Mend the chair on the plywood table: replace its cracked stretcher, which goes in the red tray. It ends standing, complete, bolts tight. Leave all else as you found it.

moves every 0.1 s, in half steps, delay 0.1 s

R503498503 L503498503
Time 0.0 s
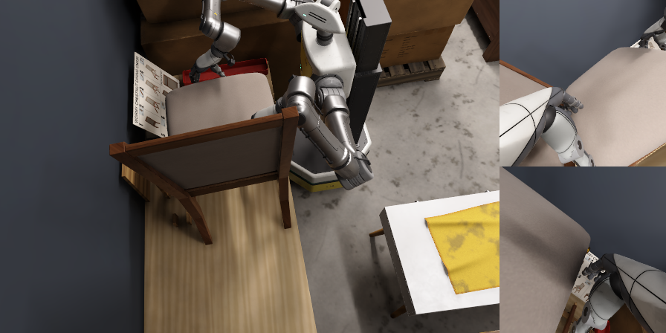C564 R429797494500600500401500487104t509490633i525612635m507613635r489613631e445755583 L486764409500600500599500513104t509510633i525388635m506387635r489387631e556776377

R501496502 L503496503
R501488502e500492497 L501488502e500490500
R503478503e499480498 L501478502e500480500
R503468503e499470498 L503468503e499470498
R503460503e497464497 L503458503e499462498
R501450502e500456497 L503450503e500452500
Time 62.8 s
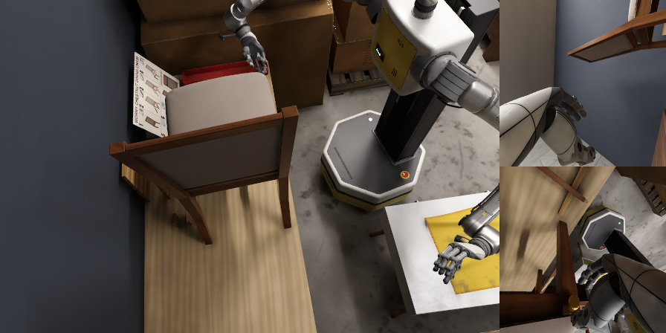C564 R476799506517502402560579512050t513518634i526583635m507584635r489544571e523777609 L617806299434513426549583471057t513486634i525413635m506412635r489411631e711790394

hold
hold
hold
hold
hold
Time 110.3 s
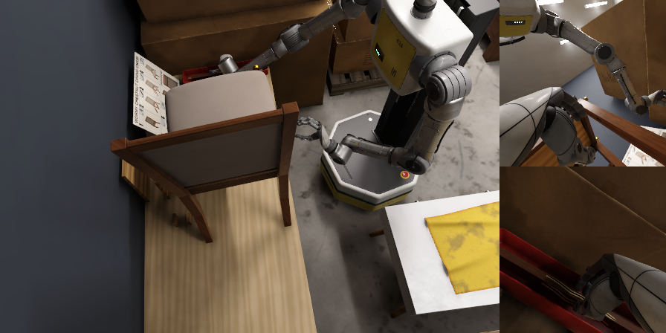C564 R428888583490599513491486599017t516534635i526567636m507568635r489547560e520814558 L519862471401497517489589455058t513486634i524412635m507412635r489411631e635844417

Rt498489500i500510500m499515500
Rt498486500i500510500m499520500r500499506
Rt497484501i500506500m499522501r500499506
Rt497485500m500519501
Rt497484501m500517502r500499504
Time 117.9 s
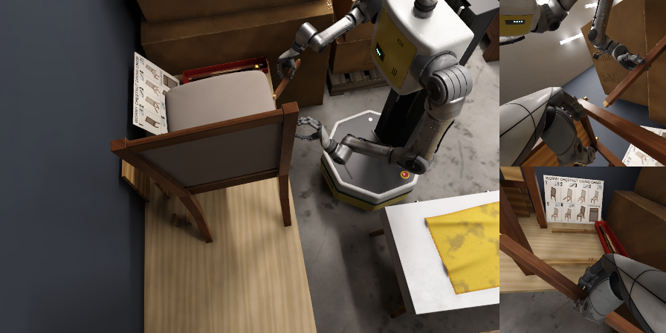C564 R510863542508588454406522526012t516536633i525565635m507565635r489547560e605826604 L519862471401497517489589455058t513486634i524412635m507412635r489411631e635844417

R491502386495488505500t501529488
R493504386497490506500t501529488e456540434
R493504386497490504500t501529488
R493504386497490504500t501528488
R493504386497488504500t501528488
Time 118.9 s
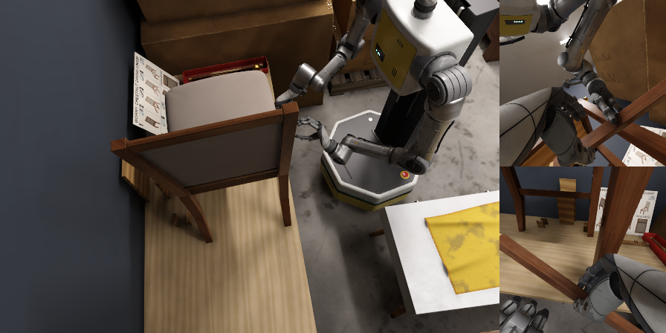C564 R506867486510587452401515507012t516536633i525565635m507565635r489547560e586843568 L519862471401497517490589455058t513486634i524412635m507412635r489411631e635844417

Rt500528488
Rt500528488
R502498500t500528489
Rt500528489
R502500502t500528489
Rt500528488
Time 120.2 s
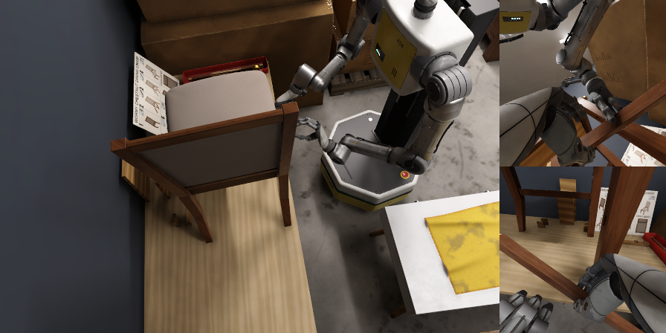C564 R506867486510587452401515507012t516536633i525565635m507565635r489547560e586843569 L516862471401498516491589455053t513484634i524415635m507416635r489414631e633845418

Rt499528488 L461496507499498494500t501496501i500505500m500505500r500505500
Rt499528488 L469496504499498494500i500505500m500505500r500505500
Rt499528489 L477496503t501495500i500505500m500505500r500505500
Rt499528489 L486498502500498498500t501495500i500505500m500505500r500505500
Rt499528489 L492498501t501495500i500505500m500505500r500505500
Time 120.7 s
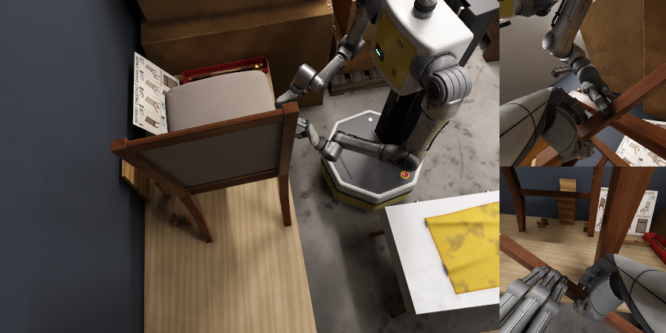C564 R506867486510587452401515507012t516536633i525565635m507565635r489547560e586843569 L506862472401503514496589454039t514478635i524423635m506423635r489422631e627845421

Rt499528489 Lt501495500i500505500m500505500r500505500
Rt498528489 Lt501495500i500505500m500505500r500505500
Rt498528489 Lt501495500i500505500m500506500r500505500
Rt498528488 Lt500499500i500501500m500501500r500505500
Rt498528488 Lt502482495i499509497m500505498r500505500
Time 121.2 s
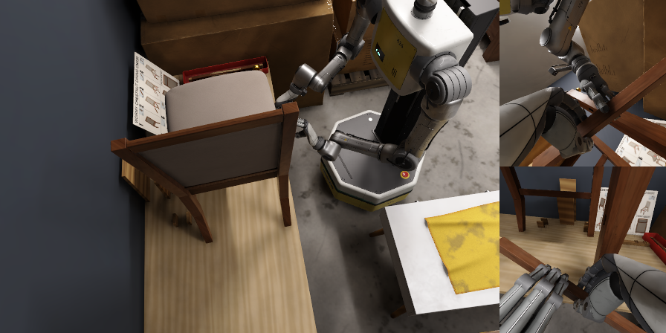C564 R506867486510587452401515507012t516536633i525564635m507564635r489547560e586843569 L505861473401503514497589454026t515471635i525429636m507430636r489430631e626845422

Rt498528488 Lt504464485i498519493m500509495
Rt498528489 Lt506453476i497526489m499514493r500507498
Rt498528489 Lt506455477r500509497
Rt498528489 Lt506455477i498527489m499515494
Rt498528489 Lt506455477
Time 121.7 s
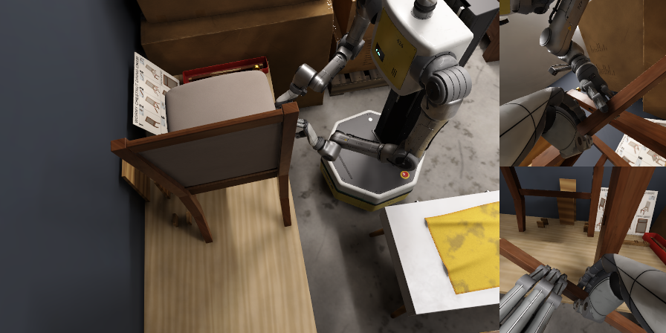C564 R506867486510587452401515507012t516536633i525564635m507564635r489547560e586843569 L505862473401504513497589454022t515468634i523430635m506431635r489432632e626845422

Rt498528488 Lt506455477
R502498498t498522492i498487495m499488494 Lt506455477
Rt499508498i499496499m500496499 Lt506454477
Rt500499500i500501500m500501500 Lt506454477
Lt506454476
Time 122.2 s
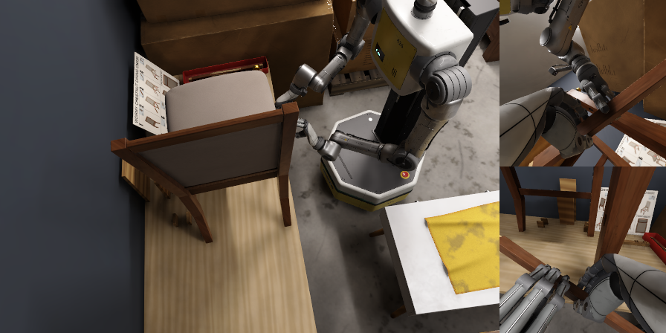C564 R506867486510587452401515507014t516535634i525565635m507565635r489547560e586843568 L505861473401503514497589454021t515469634i528432635m506431635r489432632e626845422

Ri500501500m500501500 Lt506454476
Rt500500499i500501500m500501500 Lt506454476
Rt500498500i500503500m500503500 Lt506454476
Rt499494500i500507500m500508500r500499503 Lt506453476
Rt498490500i500510500m500510499r500497506 Lt506453476
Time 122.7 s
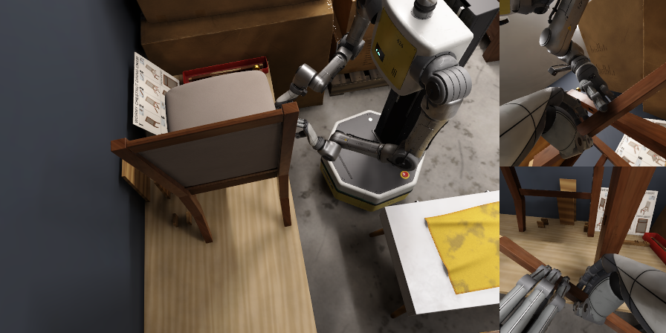C564 R506867486510587452401515507020t516532633i525568635m507568635r489547560e586843568 L505862473401504514497589454021t515470634i528432635m506432635r489432632e626845422

Rt498489500i500512500m500511500r500497507 Lt506453476m500513494
Rt498489500i500512500m500511500r500498507 Lt506453476r500510496
Rt498489500i500512500m500511500 Lt507453476
Rt499491500i500509500m500509500r500500503 Lt507453476m499513495
Lt507453476i493525489r500509497
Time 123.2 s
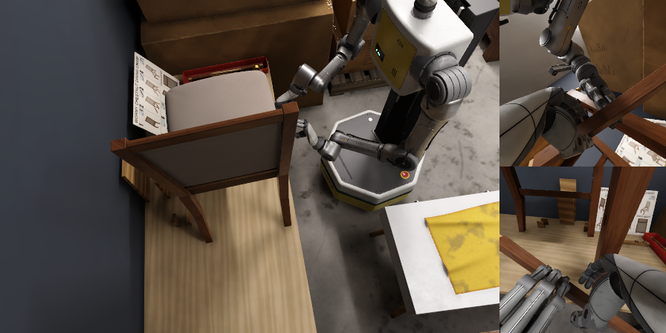C564 R506867486510587452401515507054t513515634i525587635m507586635r489543570e586843568 L505862473401503514497589454021t515470634i528433635m507432635r489432632e626845422

Lt507453476
Lt507453476
Lt507453476
Lt507454476
R502494502 Lt507454476
R498470514e486494516 Lt506454476i499525489
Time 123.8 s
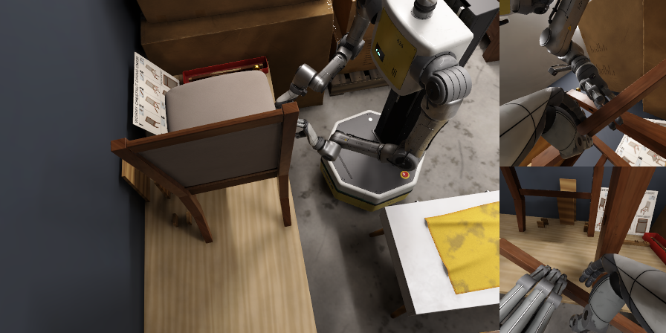C564 R506867486510587452401515507061t512512634i525590635m507589635r489544571e586843568 L505862473401503514497589454021t515469634i522432635m506432635r489432631e626845422

R496446530 Lt506454476
R494440544496498501500 Lt506454476
R493448552492496501500 Lt506454477
R494460562486494500500 Lt506454477
R495468568482494502500 L501496496t506454477
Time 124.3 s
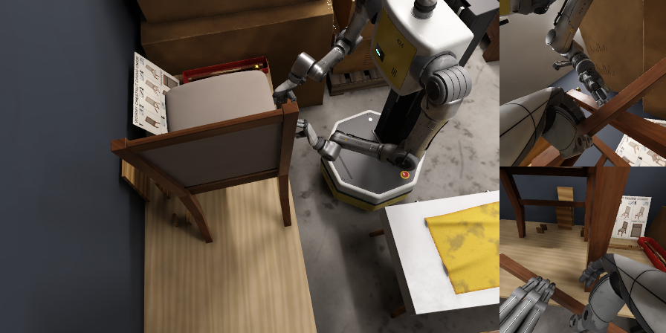C564 R504856494510586449401515506061t512512634i525590635m507589635r489544571e584841576 L505862473401503514497589454021t515469634i521431635m506432635r489433631e626845422

R496472572479494503500 L503484476508496499500t506454477
R493474570479492503500 L506470456516494500500t505454477
R480470556477492503500 L509462445522492501500t505454477
R465468538475492503500 L508460443522492501500t505454477
R451464520471492504500 L508460443522492501500t505454477
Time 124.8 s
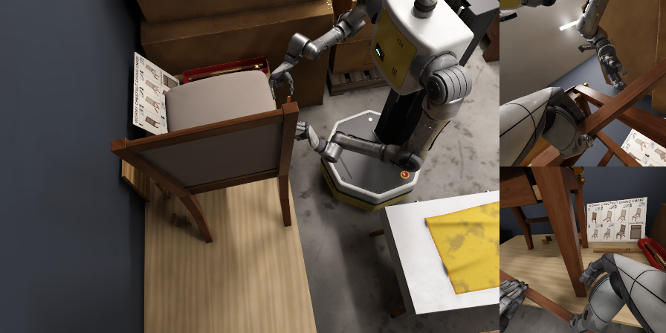C564 R501848510512575436401513496061t512512634i525590635m507589635r489544571e588833596 L506857465401503511498593462021t515469634i521431635m506432635r489433631e630845420

R441462506471492504500 L508462443522492503500t505454477
R437464500471492504500 L507464444522490503500t505454477r500509496
R438472498471492504500 L506462442522490501500t504454477
R444496493469490504500 L507460444522492501500t504454477e521498495
R451522485471490504500 L509462449520492503500t504454477r500507497
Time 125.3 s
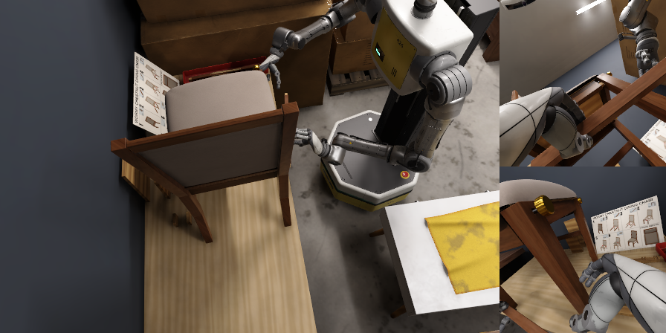C564 R486839512517557420401508485061t512512634i525590635m507589635r489544571e577826603 L507847450400501504500598481021t515469634i521431635m506432635r488433631e636845419

R456544480471492504500 L506476467514494502500t504454477
R462554479473494504500 L504492486t504454477
R478538485483498504500 Lt504454477
R493516493 Lt503454477
R502502498500500500500 Lt503454477
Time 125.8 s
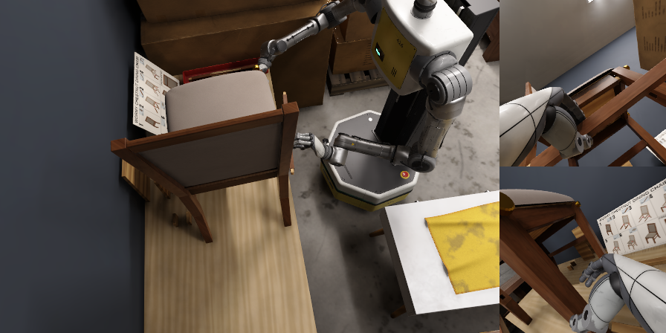C564 R476847508521537410403500477061t512512634i525590635m507589635r489544571e567825601 L508842443400500500500600490021t515469634i521431635m506432635r488433631e639844419

Lt503454477
Lt503454477
Lt503454477
Lt502454477
Lt502454477
R504498497 Lt502454477
Lt502454477
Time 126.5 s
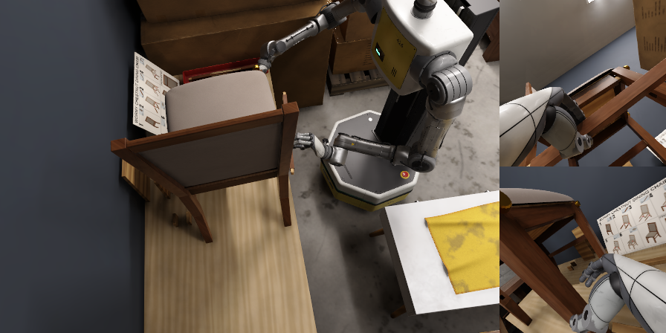C564 R476848507521537410403500477061t512512634i525590635m507589635r489544571e567826601 L508842443400500500500600490021t515469634i521431635m506432635r488433631e639844419

Lt502454477
Lt501454477
Lt501454477
R504502488t501505500i500496500m500497500 L496494497502500500500t501454477
R508510469t501506500i500495500m500495500 L485490494504498501500t501454477
R512516455i500495500m500495500 L477488493506498501500t501454477
R512516455t501504500i500495500m500495500 L475488493508498501500t501454477
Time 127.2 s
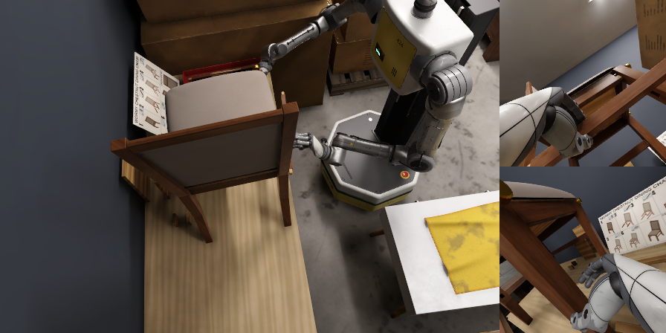C564 R477850503521537410403500477053t513516634i525586635m507586635r489544571e567827599 L505841442400500499500600492021t515469634i521431635m506432635r488433631e638844419

R509510465t500503500i500496500m500495500 L475486493508498501500t500454477
R507506475t500503500i500496500m500495500 L475486491508496501500t500454477
R506504485t500503500i500496500m500495500 L475486491508496501500t500454477
Rt500503500i500496500m500495500 L475486493508498501500t500454477
Rt500503500i500496500m500499500 L481488493t500454477
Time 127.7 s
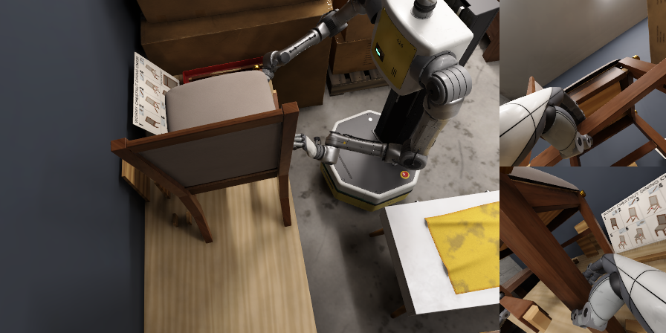C564 R478852496521537410403500477042t514521634i525579635m507579635r489544571e568830593 L498838440400499497499600498021t515469634i521431635m506432635r488433631e632845422

Rt500499500i500496500m500501500 L490494497502498498500t499454477
Rt500506500i500498500m500496499 L500498498t499454477
Rt501520496i499492498m500489497r500500498 Lt499454477
R502498502t503532491i498485496m499483494r500500497 Lt499454477
R501498506t503533490i498483496m499483494r500500497 Lt499454477
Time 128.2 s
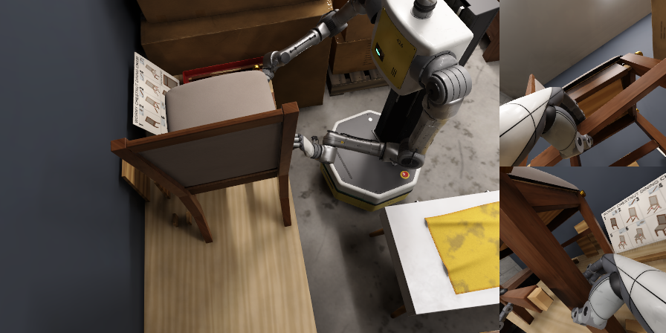C564 R478852496521537410403500477038t514523634i525577635m507577635r489544570e568830593 L496837439400500496500600499021t515469634i521431635m506432635r488433631e630845424

R501498508t503534489i498482495m499481493r500500497 Lt498454477
Rt503534489r500500497 Lt498454477
Rt503533489r500500497 Lt498454477
Rt503533489r500501497 Lt498454477
Rt503533489r500501497 Lt498454477
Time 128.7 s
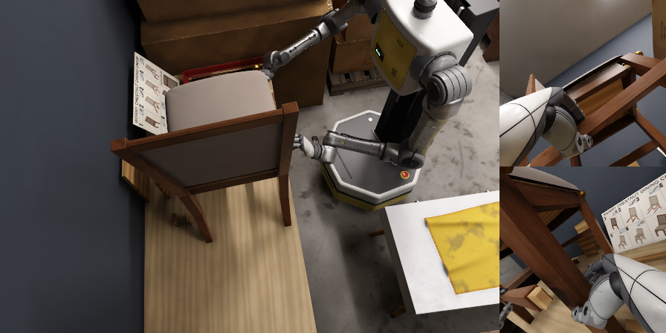C564 R478852496521537410403500477037t514524634i525577635m507577635r489544565e568830594 L496837439400500496500600500021t515469634i521431635m506432635r488433631e630845423

Rt503533489r500501497 Lt498454477
Rt502533489 Lt497454477
Rt502533489r500501498 L502496502t497454477
Rt502533489 Lt497454477
Rt502533489r500502499 Lt497454477
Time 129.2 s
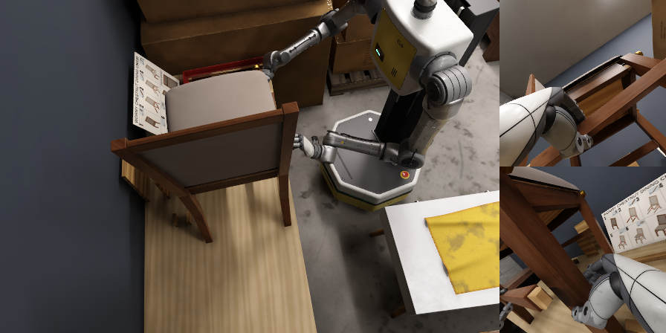C564 R478852496521537410403500477037t514524634i525577635m507577635r489545561e568830594 L496837439400500496500600500021t515469634i521431635m506432635r488433631e630845424

Rt502533489 Lt497454477
Rt502533489 Lt496454477
Rt502533489 Lt496454477
Rt502533489 L501498496500500502500t496454477
Rt502533489 L499498490t496454477
Rt502533489 L500500488498500502500t496454477
Rt502533489 L500500488t496454477
Rt502533489 L500498488498500500500t496454477
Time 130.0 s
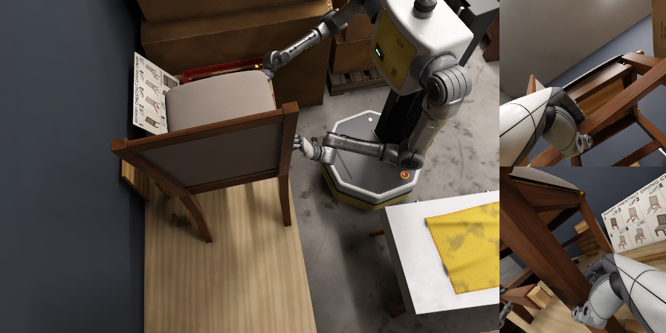C564 R478852497521537410403500477037t514524634i525577635m507577635r489547560e568830594 L496837438400499496499600499021t515469634i521432635m506432635r488433631e629845422

Rt502533489 L500498486498498500500t496454477
Rt502533489 L500498486496498501500t496454477
Rt501533489 L500500486t496454477
Rt501533489 L500498486t496454477
Rt501533489 L500498488498500500500t496454477
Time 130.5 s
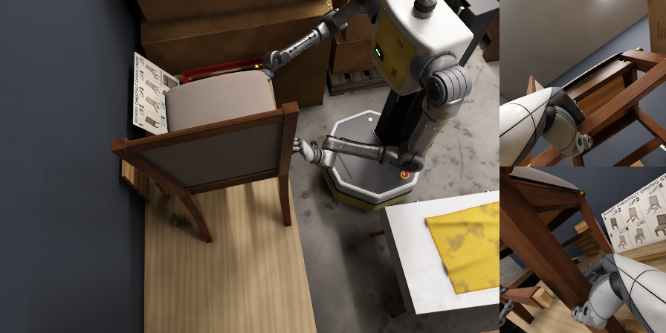C564 R478852497521537410403500477037t514524634i525577635m507577635r489547560e568830594 L495838434400498496498600496021t515469634i521432635m506432635r488433631e628845420

Rt501533488i499482495 L500498488t496454476
Rt501533488 L500498488498498502500t496454476
Rt501533489 L499498490t496454477
Rt501533489 L501498490t496454477
Rt501533489 L501498490t496454477
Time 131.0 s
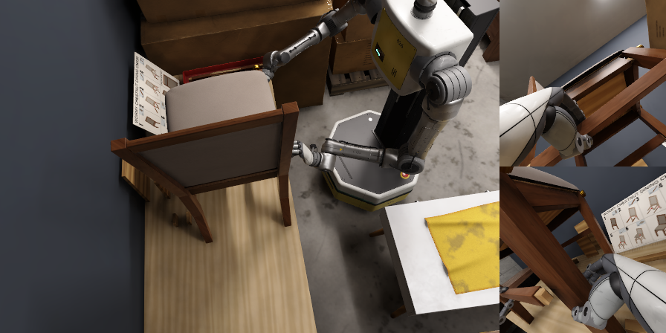C564 R478853497521537410403500477037t514524634i526577635m507577635r489547560e568830594 L494838431400498495498600494021t515469634i521432635m506432635r488433631e628844418

Rt501533489 L501498492t496454477
Rt501533489 L501498490500498500500t496454477
Rt501533489 L502498488t496454477
Rt501533489 L502498488500498500500t496454477
Rt501533489 L501498490t496454477
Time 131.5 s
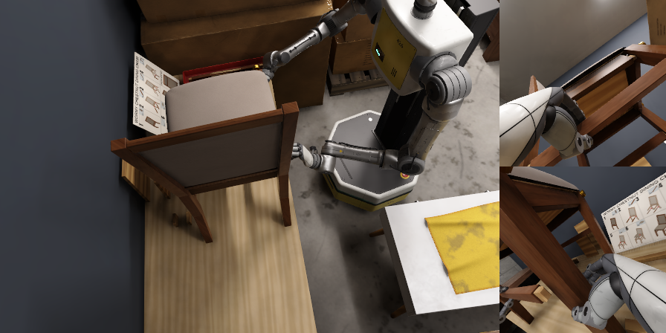C564 R478853497521537410403500477037t514524634i526577635m507577635r489547560e568830594 L494838428400498494498600494021t515469634i521432635m506432635r488433631e628844416

Rt501533489 L501498490502498500500t496454477
Rt501533489 L502496488t496454477
Rt501533489 Lt496454477
Rt501533489 Lt496454477
Rt501533489 Lt496454477i501526489
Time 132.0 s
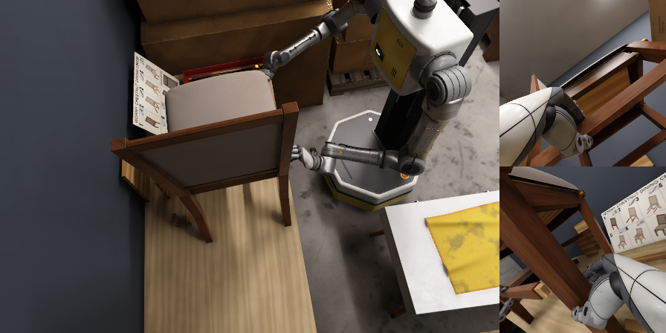C564 R478853497521537410403500477037t514524634i526577635m507577635r489547560e568830594 L494838426400498493498600494021t515469634i521432635m506432635r488433631e628844416

Rt501533489 Lt496454477
Rt501533489 Lt496454477i501525489
Rt501533489 L500496498500498500500t496454477i499524490
Rt501533489 L498496498498496500500t496454477i498522491
Rt501533489 L498496498498494502500t497454477i496520492
Rt501533489 L498498498t496454477i498522491
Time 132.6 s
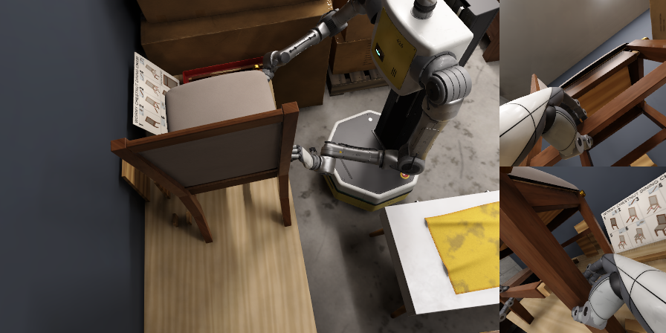C564 R478853497521537410403500477037t514524634i526577635m507577635r489547560e568830594 L494838426400499492499600494022t515470634i525432635m506432635r488433631e628844417

Rt501533489 L498496498500496500500t496454477
Rt501533489 L498496498500494500500t496454477
Rt501533489 L498496498t496454477i496521492
Rt501533489 L498496498498496502500t496454477
Rt500533489 Lt497454477r500507498
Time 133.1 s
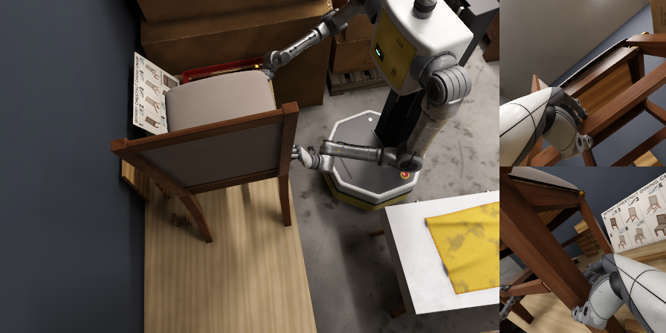C564 R478853497521537410403500477037t514524634i526577635m507577635r489547560e568830594 L493838426401498488499600495022t515470634i527432635m506432635r488433631e627844420

Rt500533489 L500496498498498500500t496454477
Rt500533489 Lt496454477
Rt500533489 Lt496454477
Rt500533489 Lt496454477i496522491
Rt500533489 Lt496454477
Rt500533489 L502494498t496454477
Rt500533489 Lt496454477
Rt500533489 Lt496454477
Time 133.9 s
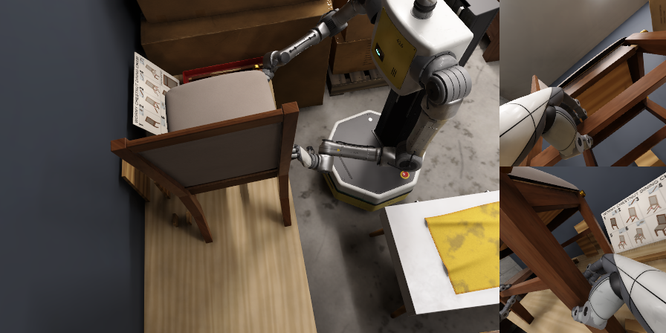C564 R478853497521537410403500477037t514524634i526577635m507577635r489547560e568830594 L492838425401498486499600494022t515470634i527432635m506432635r488433631e626845421

Rt500533489 Lt496454477
Rt500533489 Lt496454477i497523491
Rt501539485i497479494m499478492 Lt496454477
R502496500t503544482i497476493m499476491 Lt496454477
R503496494t503545481i497475492m499475490 Lt496454477i496522491
R503498492t503545481 Lt496454477
R503498490t503546480 Lt496454477
R506498489t503546480 L502496498500500500500t496454477
R506498487t503546480 Lt497454477
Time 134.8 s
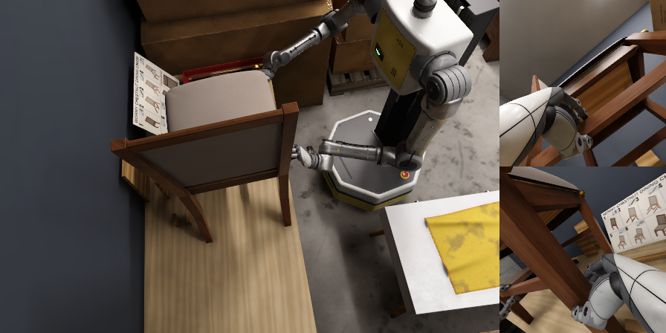C564 R478853496521537410403500478036t514524634i526577635m507577635r489547560e568830593 L492838425401498486499600494022t515470634i527432635m506432635r488433631e626845421

R506498485t503546480 Lt497454477i495522491r501507497
R506496483t503546480 Lt497454477
R507496481500502502500t503546480 Lt497454477
R507496479500504502500t503546480 Lt497454477i496523491
R507498479500504500500t503546480 Lt497454477
